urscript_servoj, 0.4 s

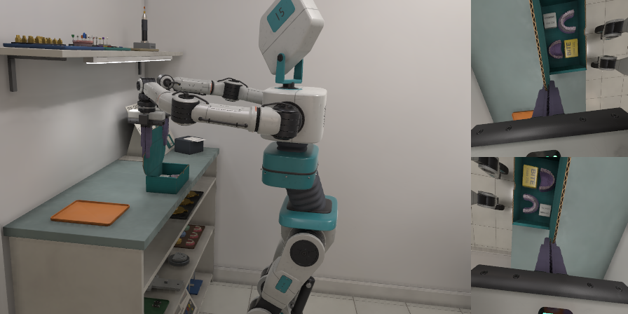R joints 97 15 -89 53 -87 95 -59, 606 -139 152, 2 0 -100, 99 12 2, 2. L joints 94 14 -83 60 -92 99 -37, 579 98 152, 2 0 -100, -99 -12 -2, 2. Torso joints 364. Base. Camera -103 1579 547, 21 -95 -24, -97 -23 4
servoj([1.6966, 0.2686, -1.5599, 0.9187, -1.5142, 1.6628, -1.0346]) # right
rq_move(251) # right
servoj([1.6422, 0.2445, -1.4414, 1.0494, -1.6023, 1.7216, -0.6476]) # left
rq_move(251) # left
set_torso([0.364])
set_base([0.000, 0.000, 0.0000])

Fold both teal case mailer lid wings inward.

servoj([1.6968, 0.4575, -1.5602, 1.3247, -1.5879, 1.5394, -0.3516]) # right
rq_move(255) # right
servoj([1.6295, 0.3620, -1.4473, 1.3861, -1.6921, 1.6498, 0.0280]) # left
rq_move(254) # left
set_base([0.000, 0.000, 0.0004])
